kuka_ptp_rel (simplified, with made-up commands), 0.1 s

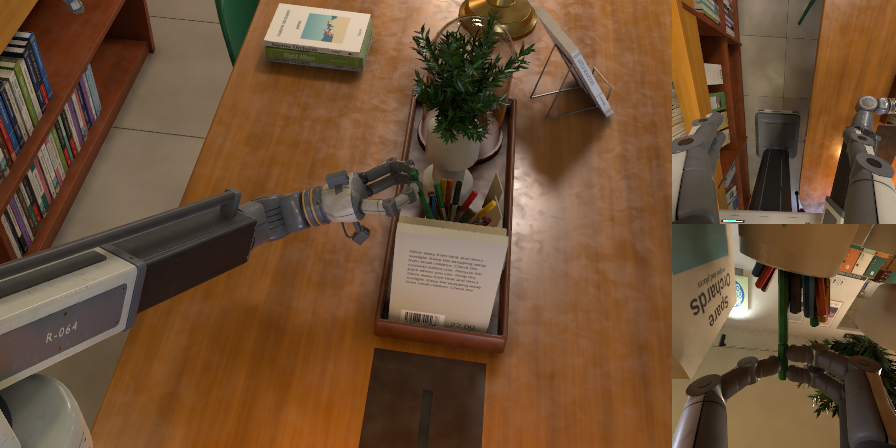R joints 21 59 245 -124 -78 25, 616 -602 202, 14 -92 35, 97 5 -25, 4, tips 0 -12 129, 12 10 130, -12 9 131. L joints -21 111 237 0 -111 111, 627 -47 446, 0 0 -100, 0 -100 0, 126, tips 0 75 145, 12 -74 147, -12 -74 147. Torso joints 691. Camera -270 -619 1101, 65 10 -75, 16 -99 1

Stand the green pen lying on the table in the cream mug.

R: PTP_REL {A1 0.07, A2 -0.14, A3 1.9, A4 -0.07, A5 -0.03, A6 0.15}
R: GRIP(0.0)
